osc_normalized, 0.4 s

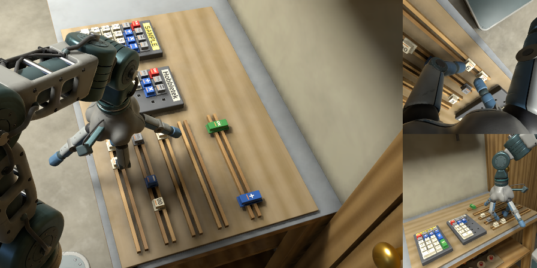R 369 183 61, 0 2 -100, -23 97 2, 30, tips 0 -25 158, 124 0 138, 0 25 157, -124 0 138. Camera 406 -336 865, 14 56 -82, 99 -10 10

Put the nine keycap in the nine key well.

[-0.012, -0.044, -0.014, -0.018, -0.008, -0.005, 0.62, 0.000, 0.000, 0.000, 0.000, 0.000, 0.000, 0.000, 0.000, 0.000, 0.000, 0.000, 0.000]
